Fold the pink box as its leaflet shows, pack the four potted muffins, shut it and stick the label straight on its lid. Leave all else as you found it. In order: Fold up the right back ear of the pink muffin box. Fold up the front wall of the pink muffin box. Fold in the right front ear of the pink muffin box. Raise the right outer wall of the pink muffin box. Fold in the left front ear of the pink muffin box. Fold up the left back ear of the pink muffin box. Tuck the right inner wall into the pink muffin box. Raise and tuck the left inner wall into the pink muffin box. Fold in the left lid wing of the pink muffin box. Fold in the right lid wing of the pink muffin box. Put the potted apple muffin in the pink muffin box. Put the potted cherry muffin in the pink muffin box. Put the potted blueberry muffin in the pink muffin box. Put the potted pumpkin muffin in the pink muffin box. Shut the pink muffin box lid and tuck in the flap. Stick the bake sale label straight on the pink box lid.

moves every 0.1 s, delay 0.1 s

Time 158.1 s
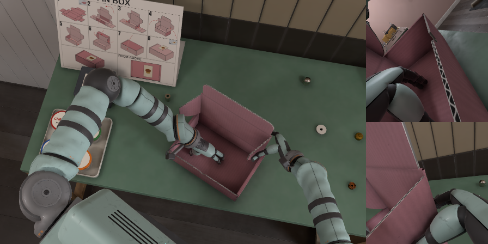C568 R552797352417554516527512596081t512486600i518588605m503588605e586752252 L516831351503600500404503527081t513510603i518413605m503412605e447733368

hold
hold
Rt501501501
hold
hold
Lm499498501
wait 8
Lm500498502
hold
hold
hold
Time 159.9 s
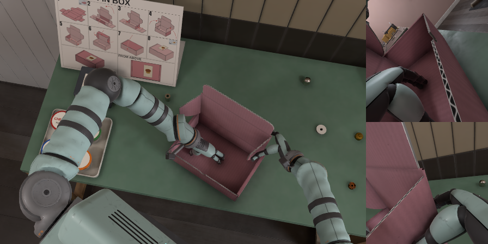C568 R552797352417554516527512596081t512486601i518588605m503588605e586752252 L516831351503600500404503527081t513509603i518413605m504412605e447732368

hold
hold
hold
hold
Lm499498500
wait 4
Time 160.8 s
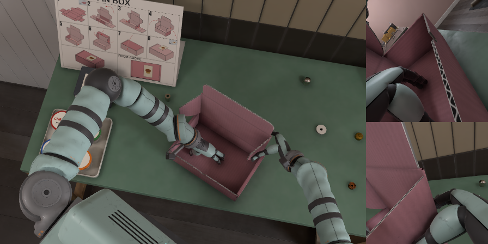C568 R552797352417554516527512596081t512486601i518588605m503588605e586752252 L516831351503600500404503527081t513510603i518413605m503412605e447732368

Lm500498501
hold
hold
hold
hold
Lm500498502
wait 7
Lm499498501
hold
hold
hold
Rt501501500
Lm499498500
hold
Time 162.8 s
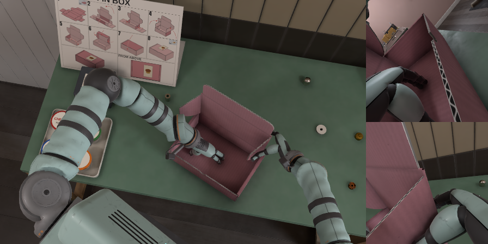C568 R552797352417554516527512596081t512486600i518588605m503588605e586752252 L516831351503600500404503527081t513510603i518413605m503412606e447733368

hold
hold
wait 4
Lm500499502
hold
hold
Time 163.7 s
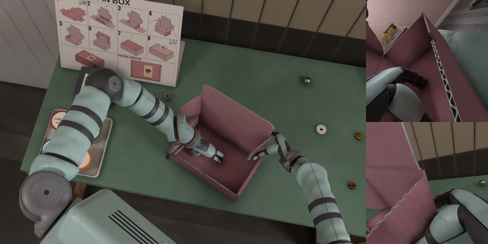C568 R552797352417554516527512596081t512486600i518588605m503588605e586752252 L516831351503600500404503527081t513510603i518413605m503412605e447732368

R503500499500501500500
R520500492500504500500t501500500i500502499m500502500
R538500484499508499500 L499508499
R544499477499510499500e511490472 L498498499500499502500
R541497473499511498500t500502502 L496485499500497502500
